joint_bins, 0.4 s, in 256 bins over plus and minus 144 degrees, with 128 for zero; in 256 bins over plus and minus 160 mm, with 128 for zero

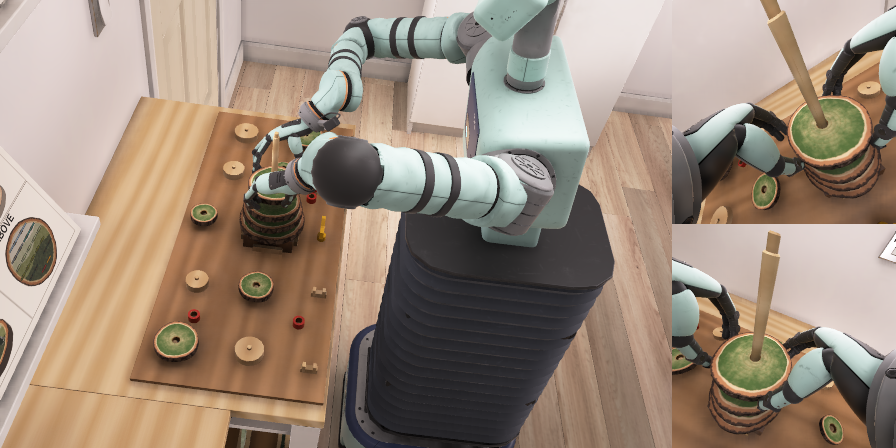R joints 62 42 -58 125 60 -94 131, 452 -6 148, 3 47 -88, 100 -8 -1, 69, tips 10 -2 104, 19 83 105, 5 76 105. L joints 116 54 -117 129 59 -63 150, 452 81 148, 2 -26 -97, -100 -10 1, 37, tips 13 -15 104, 18 -64 105, 4 -65 105. Torso joints 243. Base. Camera 347 1019 1083, -2 -69 -72, -99 -8 10

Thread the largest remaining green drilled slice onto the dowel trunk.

127 128 127 127 126 130 127 171 128 128 128 128 128 128 128 128 128 126 127 128 127 126 128 129 111 127 129 129 128 128 128 128 128 128 128 128 128 128
